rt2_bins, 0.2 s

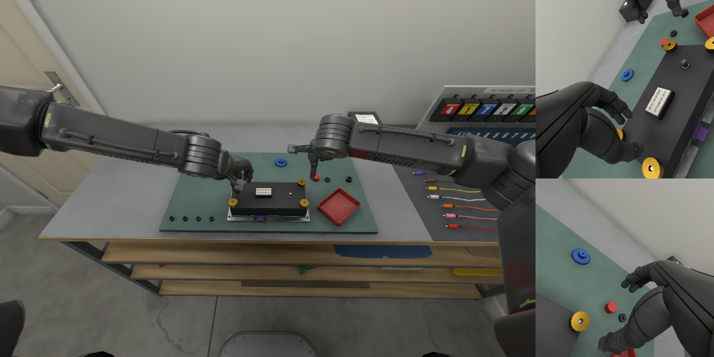R 549 -129 140, 0 0 -100, 99 -14 0, 69, tips 13 -1 104, 20 79 105, 5 82 105, -8 34 55, -18 33 50. L 485 70 131, -1 1 -100, -90 44 1, 33, tips 13 -17 105, 20 -62 105, 5 -62 105, -8 -34 56, -18 -33 50. Base. Head 0 49. Camera 132 0 561, 66 0 -75, 0 -100 0

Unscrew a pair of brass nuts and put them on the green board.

0 126 132 126 128 128 92 60 128 130 128 128 126 128 128 125 128 128 128 128 128 128 128 124 132 126 128 128 77 151 128 128 128 128 128 128 128 128 128 128 128 128 128 128 128 128 128 128 128 128
